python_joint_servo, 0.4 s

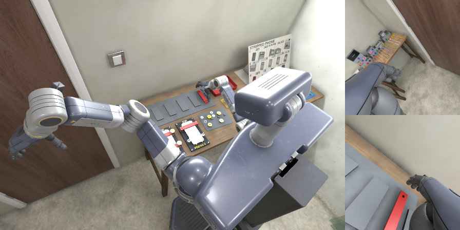R joints 45 31 -32 81 18 -70 -1, 565 -375 907, 0 0 -100, 98 -19 0, 96, tips 15 -27 114, 21 121 115, 4 121 116, -13 122 112, -28 118 92. L joints 10 107 44 73 -73 -107 -26, 423 527 1367, 0 0 -100, -59 -80 0, 96, tips 15 12 123, 21 -106 124, 4 -106 125, -13 -107 122, -28 -104 102. Torso joints 657. Base. Camera -26 409 1919, 45 -39 -80, -62 -79 4
right.servo_j([0.790, 0.539, -0.565, 1.405, 0.306, -1.215, -0.018])
right.gripper.move(0.096)
right.move_thumb(0.015, -0.027, 0.114)
right.move_index(0.021, 0.121, 0.115)
right.move_middle(0.004, 0.121, 0.116)
right.move_ring(-0.013, 0.122, 0.112)
right.move_little(-0.028, 0.118, 0.092)
left.servo_j([0.169, 1.872, 0.763, 1.269, -1.278, -1.863, -0.452])
left.gripper.move(0.096)
left.move_thumb(0.015, 0.012, 0.123)
left.move_index(0.021, -0.106, 0.124)
left.move_middle(0.004, -0.106, 0.125)
left.move_ring(-0.013, -0.107, 0.122)
left.move_little(-0.028, -0.104, 0.102)
torso.move(0.657)
base.move(0.000, 0.000, 0.000)

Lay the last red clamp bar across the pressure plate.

right.servo_j([0.782, 0.539, -0.562, 1.396, 0.287, -1.207, 0.008])
right.move_ring(-0.012, 0.121, 0.112)
right.move_little(-0.028, 0.119, 0.091)
